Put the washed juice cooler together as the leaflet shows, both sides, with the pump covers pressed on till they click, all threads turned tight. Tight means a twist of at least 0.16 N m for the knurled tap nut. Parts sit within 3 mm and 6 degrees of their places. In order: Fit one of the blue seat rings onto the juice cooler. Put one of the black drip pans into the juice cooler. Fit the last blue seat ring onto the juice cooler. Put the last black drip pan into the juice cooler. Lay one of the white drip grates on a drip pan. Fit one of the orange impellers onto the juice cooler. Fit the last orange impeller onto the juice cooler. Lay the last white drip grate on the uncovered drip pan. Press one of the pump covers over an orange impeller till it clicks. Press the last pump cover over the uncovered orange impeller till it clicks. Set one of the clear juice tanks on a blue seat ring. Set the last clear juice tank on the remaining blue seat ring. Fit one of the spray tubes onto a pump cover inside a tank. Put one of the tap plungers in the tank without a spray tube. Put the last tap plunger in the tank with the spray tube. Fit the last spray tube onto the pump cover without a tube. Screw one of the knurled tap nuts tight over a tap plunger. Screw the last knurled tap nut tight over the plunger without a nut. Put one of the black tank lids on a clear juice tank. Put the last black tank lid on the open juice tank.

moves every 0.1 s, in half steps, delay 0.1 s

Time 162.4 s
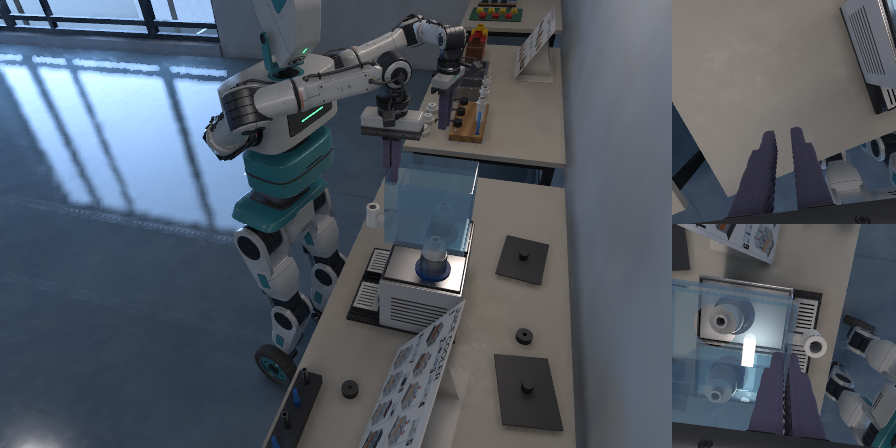C539 R520661484500600500405500532003e447602467 L568680584499600500445500417016e551630655

hold
hold
R499496498
R501496498
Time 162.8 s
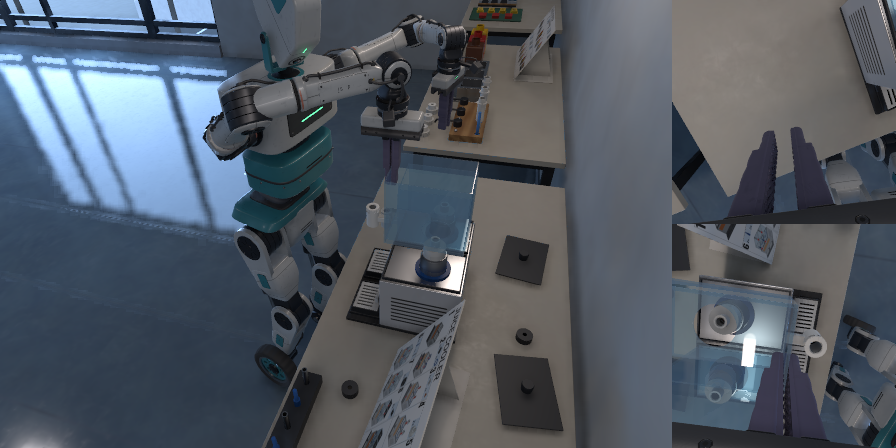C539 R520661484500600500405500532003e447602467 L568680584499600500445500417016e551630655

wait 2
R500496500
hold
R500500500
R500510500
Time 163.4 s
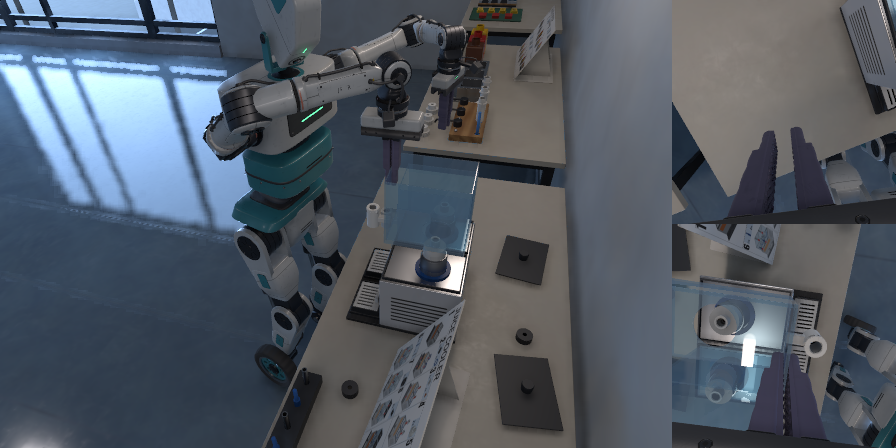C539 R520660484500600500405500532003e447602467 L568680584499600500445500417016e551630655

R499522498
R499532498499500498500
R499542498
R502548499e504512493
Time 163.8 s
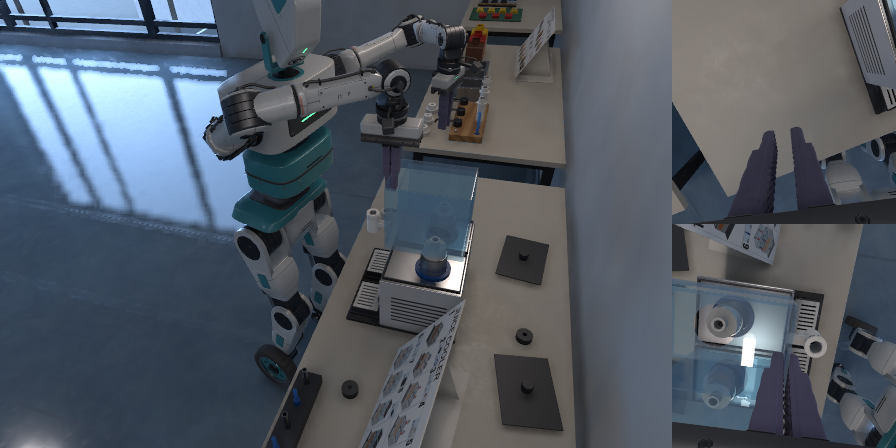C539 R520666483500600500405500532003e447604465 L568680584499600500445500417016e551630655

R500544500e505510495
R501530502e503508495
R500524500e503506495
R500526500
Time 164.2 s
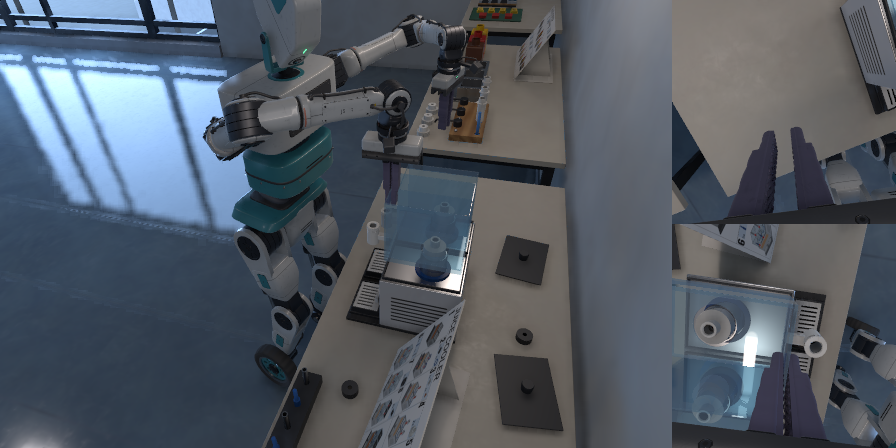C539 R520676483500600500405500532003e447606464 L568680584499600500445500417016e551630655

R500534500
R500542500
R500540500
R500532500
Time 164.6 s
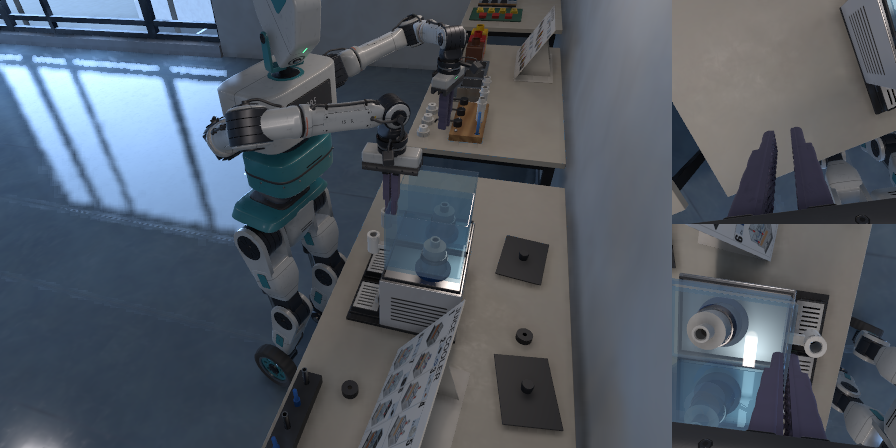C539 R520684483500600500405500532003e448609462 L568680584499600500445500417016e551630655

R500520500
R500516500
R500510500
hold
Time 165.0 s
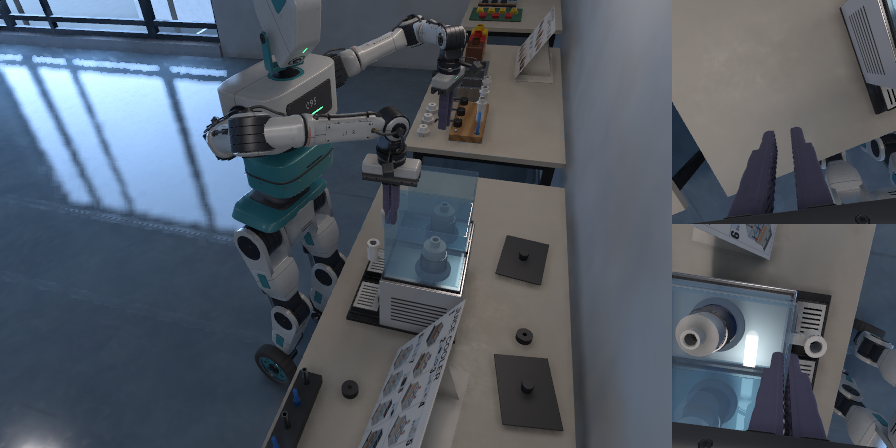C539 R520690483500600500405500532003e449612461 L568680584499600500445500417016e551630655

hold
hold
hold
R502498501
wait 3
R502502499500500500513
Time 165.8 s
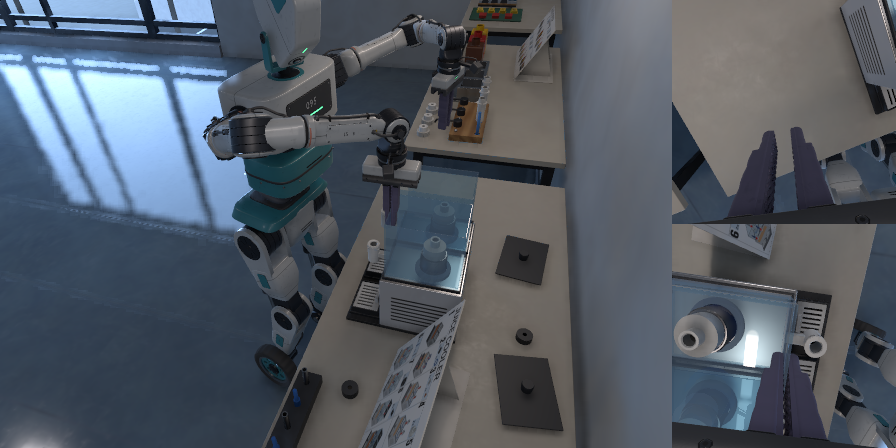C539 R520691483500600500405500532003e449612461 L568680584499600500445500417016e551630655

hold
R500502500
hold
hold
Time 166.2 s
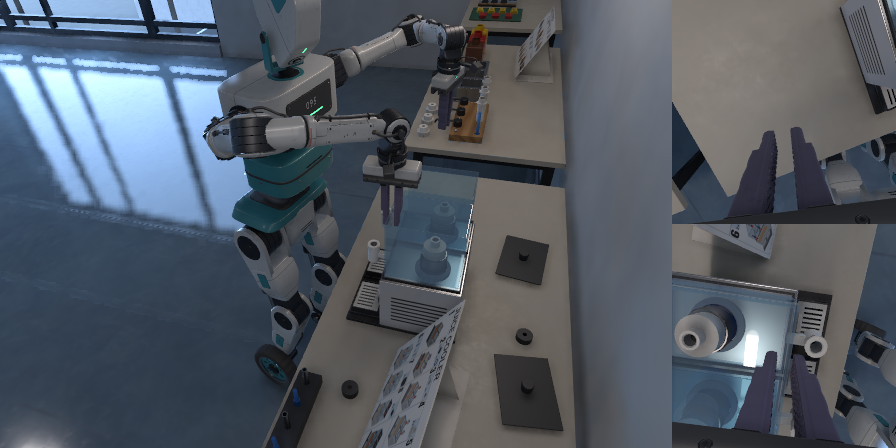C539 R520691483500600500405500532016e449613461 L568680584499600500445500417016e551630655

hold
R500490500
R500472500
R496450499500498500500e492476510
R491430496498496501500e487468512
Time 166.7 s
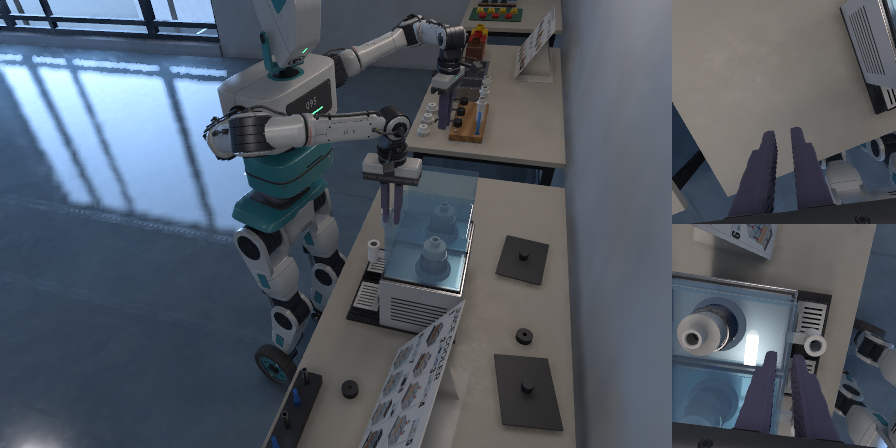C539 R520688483500600500405500532016e449612461 L568680584499600500445500417016e551630655

R469432485494488502522e472472503
R439452466490476503500e445482488
R423484452488470503500e432496477
R423514444486468504500
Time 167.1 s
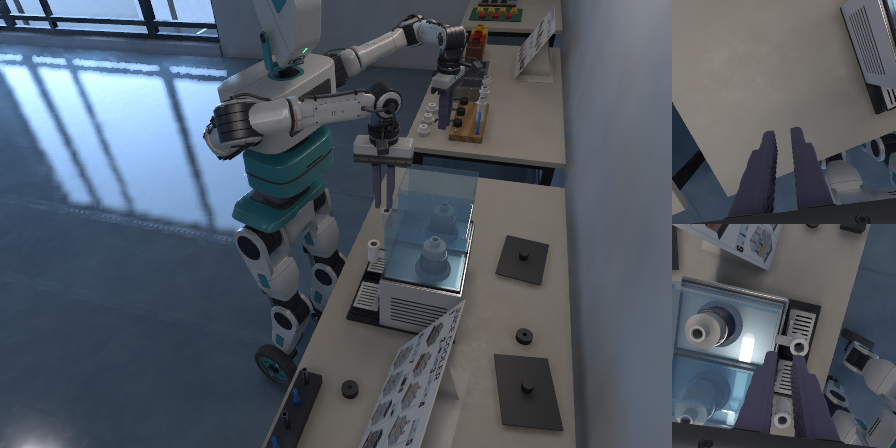C539 R513675480500600496402501522016e441606461 L568680584499600500445499417016e551630655

R431542444486468504500
R445562448486468502500
R456572450486468502500
R460576451485468500500
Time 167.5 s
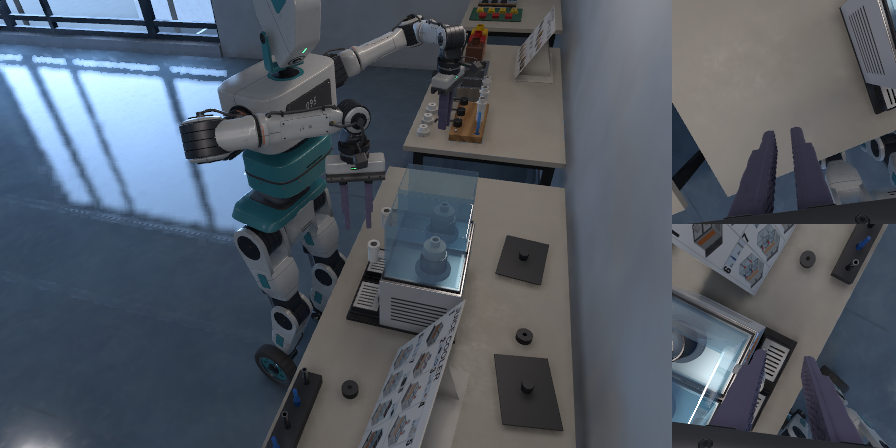C539 R498683468501599485400501497038e426611454 L568680584499600500445499417016e551630655

R460576453487468499500e449540480
R460574451487468497500e441552480
R457570447486466495500e429568482
R455568446486466495500e416578487
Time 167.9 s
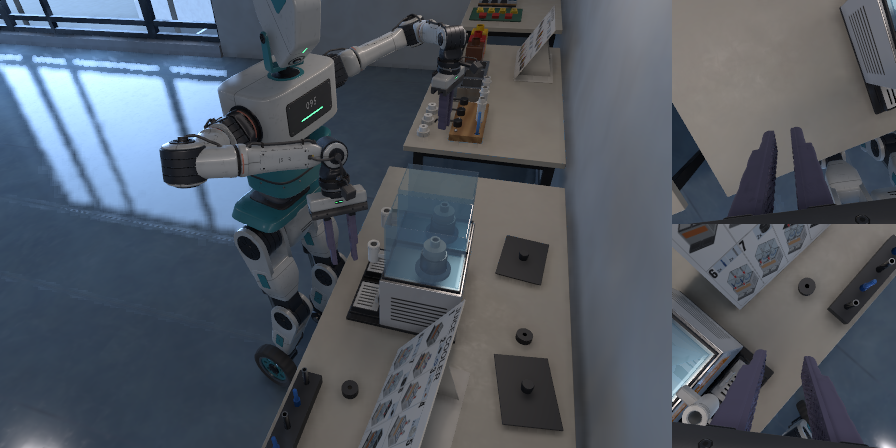C539 R489700457507597476404500472038e414622449 L568680584499600500445499417016e551630655

R452562443489472497500e415574498
R449558439493482496500e416568510
R448558437495490497500e424560516
R450560435
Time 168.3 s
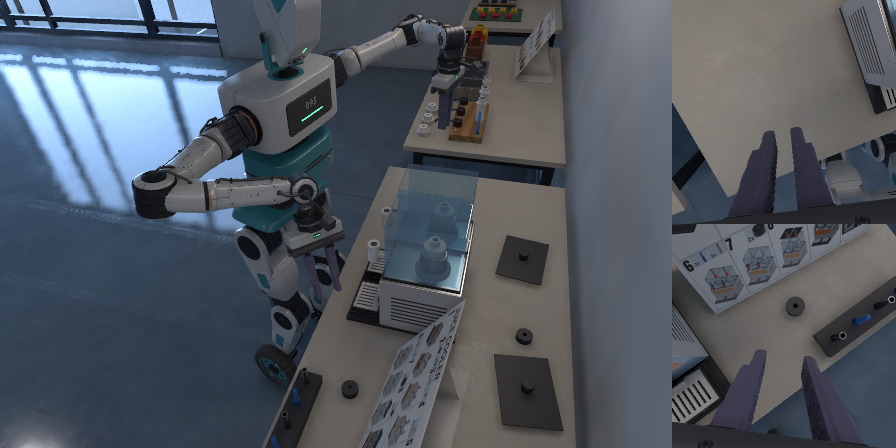C539 R478714444516594471412500452038e395638448 L568680584499600500445499417016e551630655

R456564435
R460570436
R465572439
R468570440
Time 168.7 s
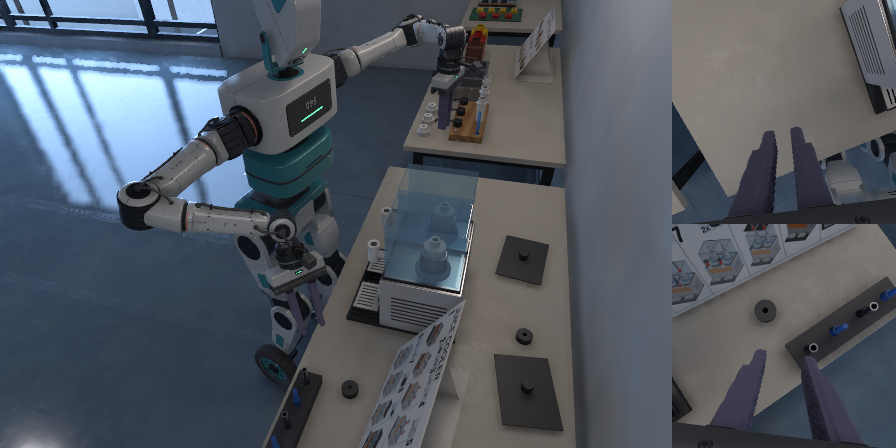C539 R468729429517594471413500451038e384646452 L568680584499600500445499417016e551630655

R477562452
R487548474
R495530491
R499512498
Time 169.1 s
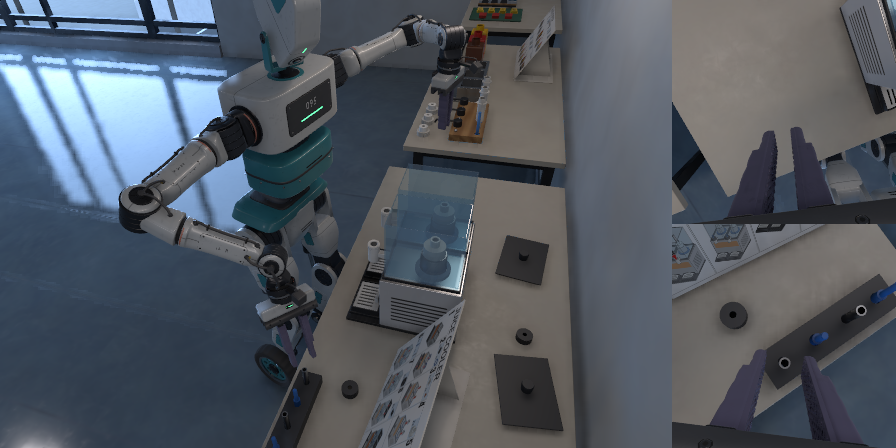C539 R463743419517594471413500451038e384647452 L568680584500600500445500417016e551630655

hold
hold
hold
R501512498
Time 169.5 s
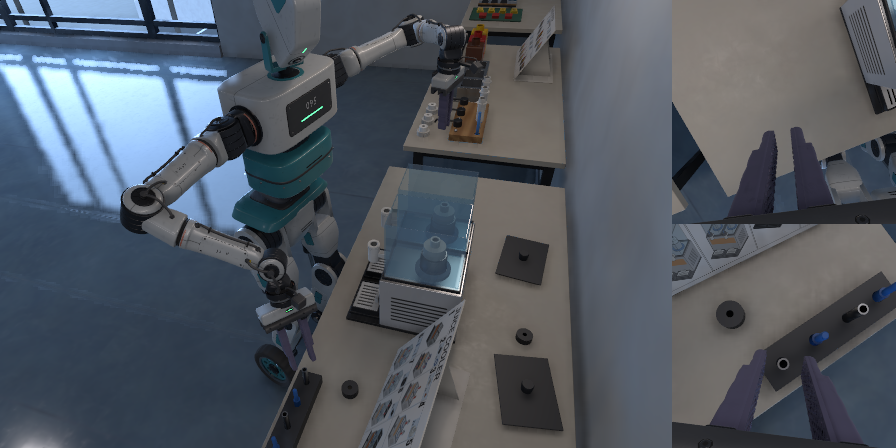C539 R463744419517594470413500451038e385648451 L568680584500600500445500417016e551630655

R501526498
R499540498e517510493
R500548500e519514493 Le501504498
R499542498e517514495
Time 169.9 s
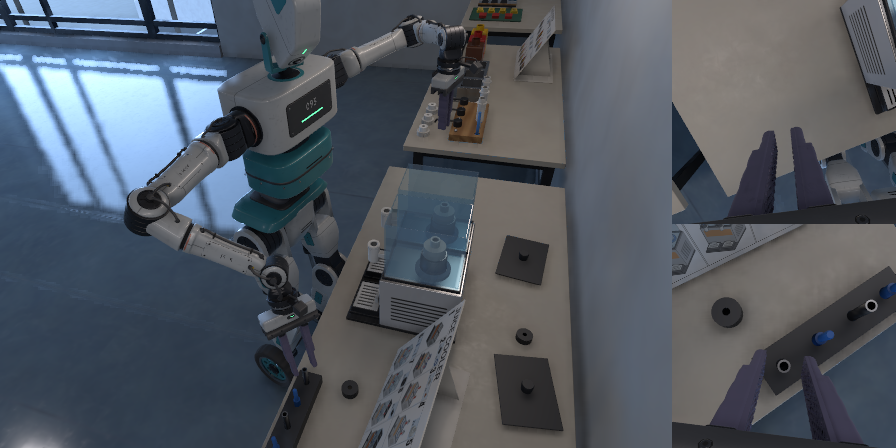C539 R463751419517594470413500451038e387648450 L568680584499600500445500417016e551630655

R500530500e514510496
R500516500
hold
hold
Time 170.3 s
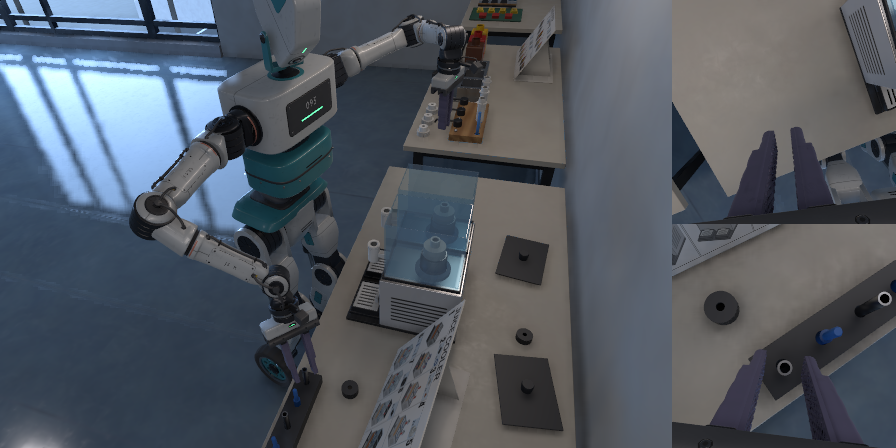C539 R463756419517594470413500451038e390651449 L568680584499600500445500417016e552630655

R500498500500500500462
hold
hold
hold
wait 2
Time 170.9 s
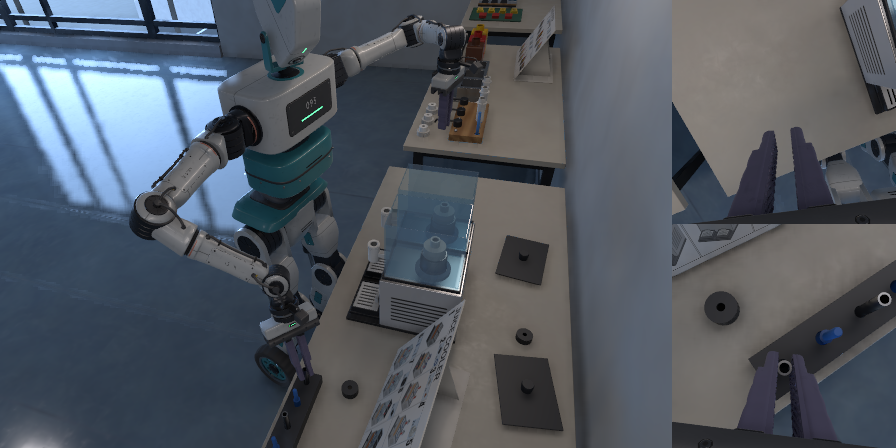C539 R463756419517594470413500451013e390651449 L568680584499600500445500417016e552630655

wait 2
R500482500
R502460501
R508438514
R517422526
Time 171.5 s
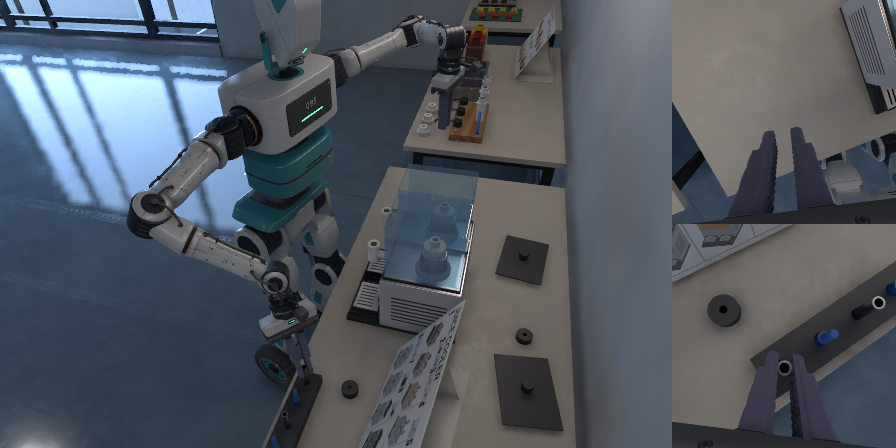C539 R463752419517594470413500451012e388650450 L568680584499600500445500417016e552630655

R525414539501496502500
R531414546501492502500
R532414549501488502500
R534414549501486502500
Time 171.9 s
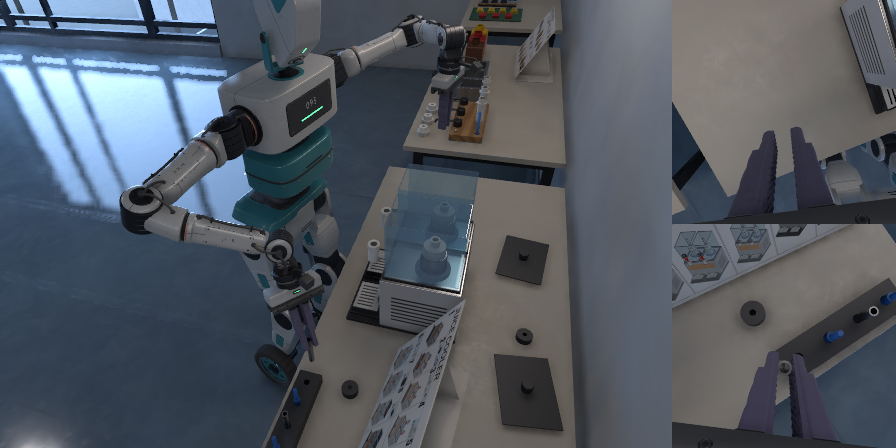C539 R468734427517594471414500448012e385648451 L568680584499600500445500417016e552630655

R536416550502486499500
R537418554502486499500
R540420556501486502500e536476488
R542424557501486502500e546468486
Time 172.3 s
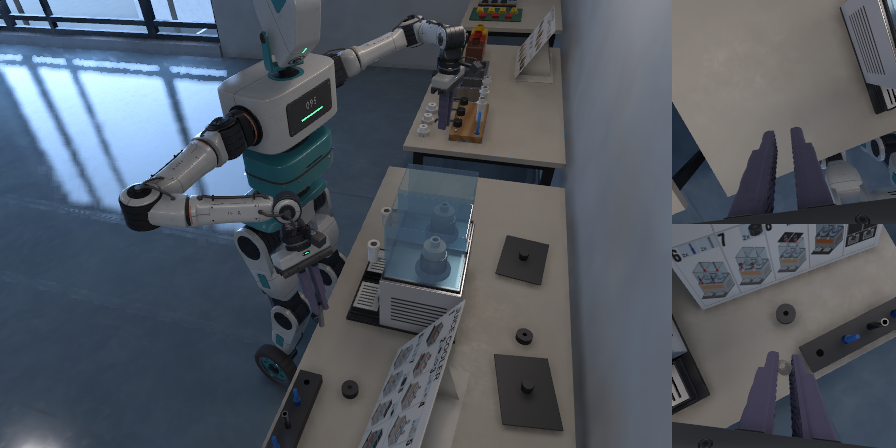C539 R476715438520594473421500439012e387645450 L568680584499600500445500417016e552630655

R545426559502488501500
R546428562502488501500
R546432564500486500500
R549434566500486500500
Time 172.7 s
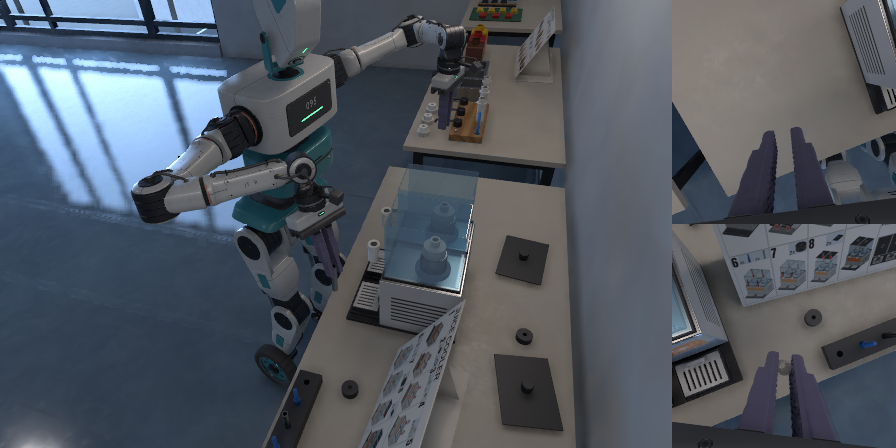C539 R485698451522595476427499432012e399638447 L568680584500600500445500417016e552630655

R551436567502486499500
R551436567502486499500e568452505
R549438568502486499500e567448511
R550438570500486500500
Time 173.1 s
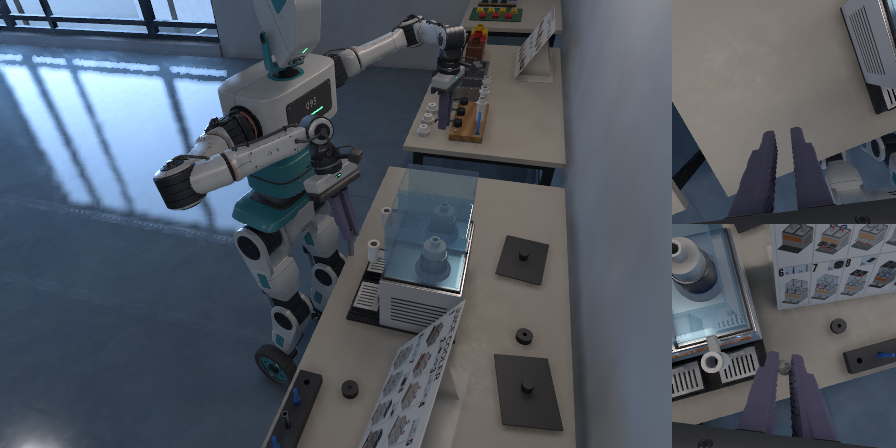C539 R496683466524595478435499424012e414629447 L568680584500600500445500417016e552630655

R550440572499486498500
R552440571501486498500
R550440572502486499500
R550442572500486500500
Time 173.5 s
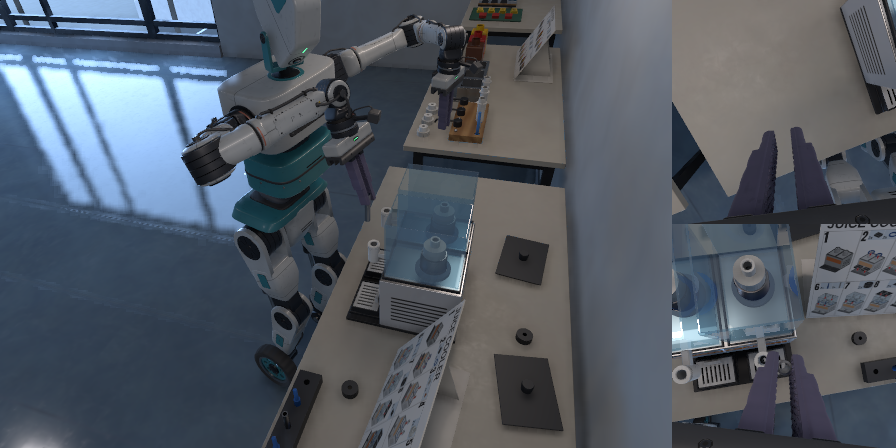C539 R507670482527595481443500418012e430618451 L568680584500600500445500417016e552630655

R556448570499486498500e563458541
R564454568499486498500e564462545
R573472563499486498500e568476546
R583494556501486498500e570492546
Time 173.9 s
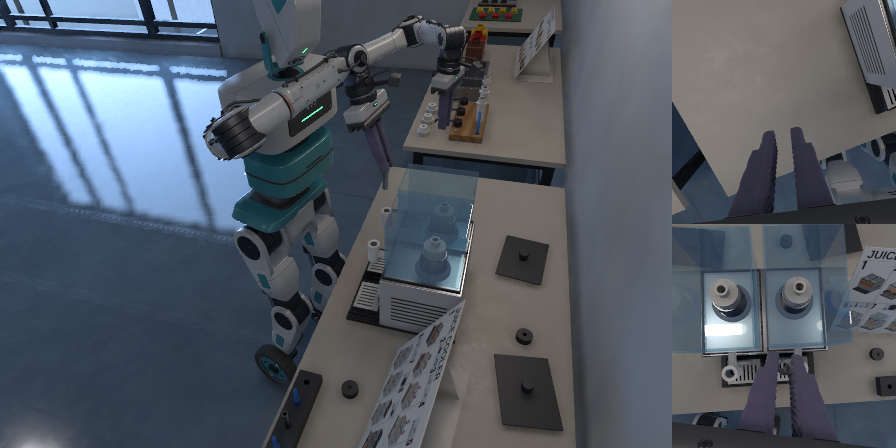C539 R520658498528595484452499412012e445609461 L568680584500600500445500417016e552630655

R589522540501486496500e568510538
R590542526499486496500e562522529
R587556514499486496500e556532524
R583564507499486498500e549538522
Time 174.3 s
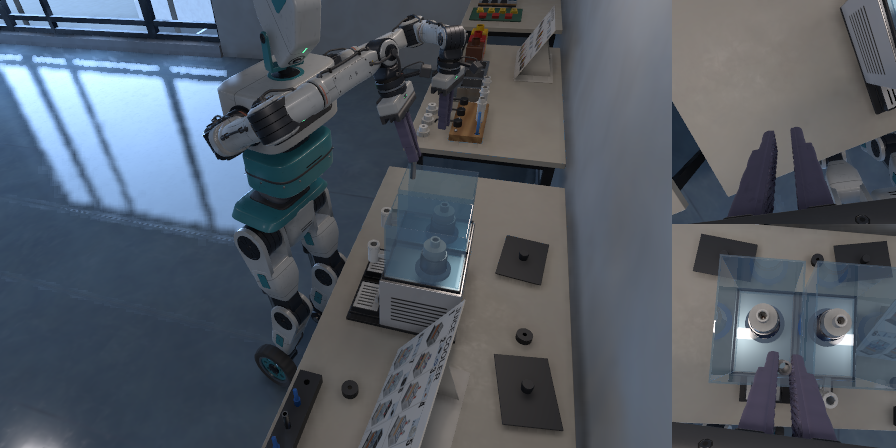C539 R539661508530594487462499408012e461610470 L568680584500600500445500417016e552630655

R580564504499486498500
R573560503499488496500
R548552502499492496500
R523540500501496498500
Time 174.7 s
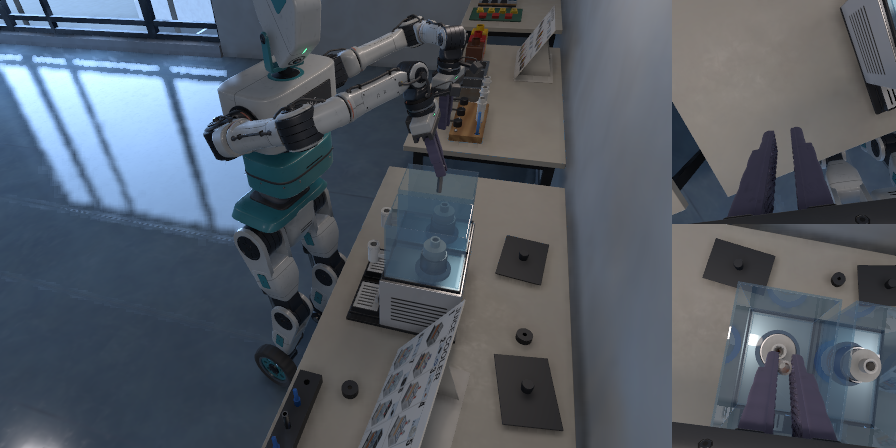C539 R556675510532594490472499404012e472619476 L568680584500600500445500417016e552630655

R508522498
hold
hold
R499500498
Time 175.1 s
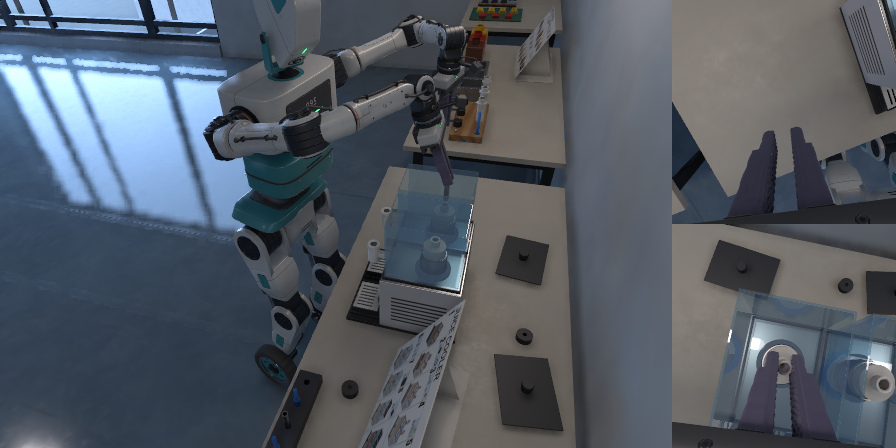C539 R559680510533594491473500404012e473622476 L568680584500600500445500417016e552630655

hold
hold
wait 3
R498508499
R497514497498500501500
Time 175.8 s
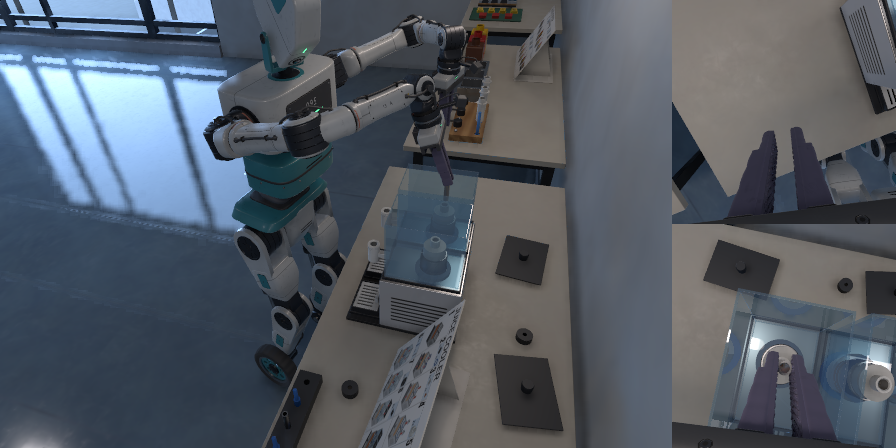C539 R559680509533594491473500404012e473622476 L568680584499600500445500417016e552630655

R499518498
R500518500
R498522501
R498524501
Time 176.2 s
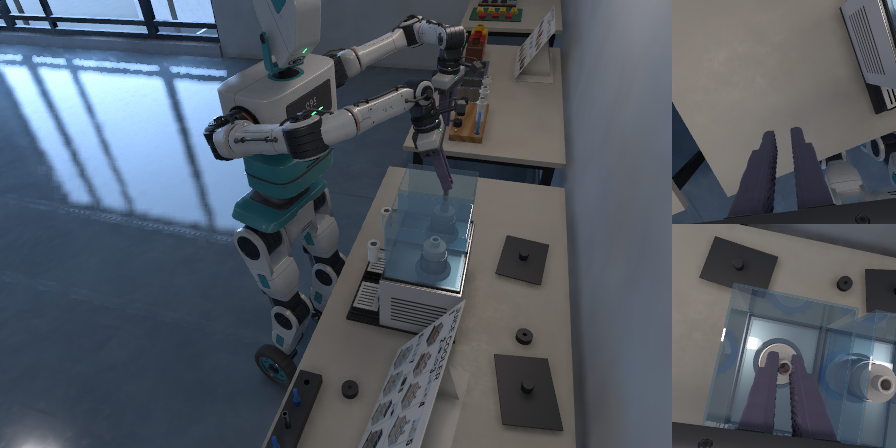C539 R559684509533594490473499404012e474624475 L568680584499600500445500417016e552630655

R500522500
R500516500
R500510500
Re498494499
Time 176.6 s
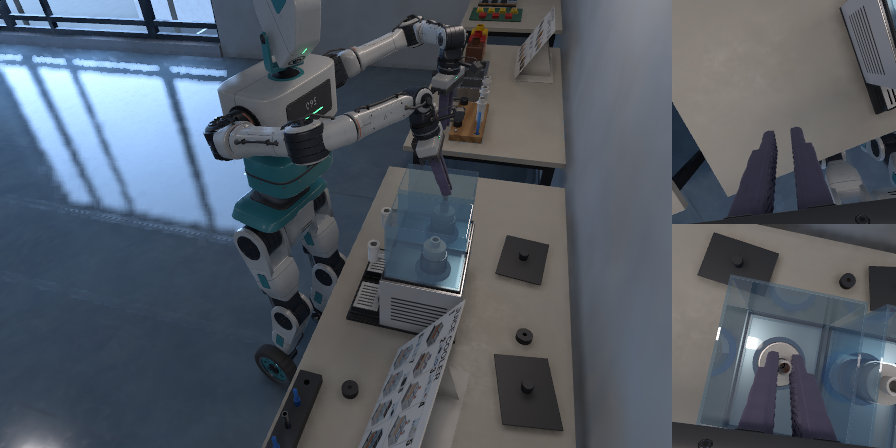C539 R559688509533594490473499404012e474626474 L568680584499600500445500417016e552630655

hold
hold
R500502500500500500513
hold
hold
